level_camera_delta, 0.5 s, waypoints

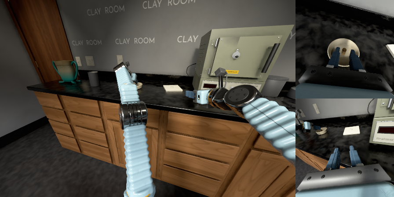R 214 177 445, -21 26 94, 98 0 21, 32. L -109 207 775, 19 53 83, 97 0 -22, 32. Camera 1173, 0 42 91, 100 0 0

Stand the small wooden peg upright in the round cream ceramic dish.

R500500500 L484459430500500500500
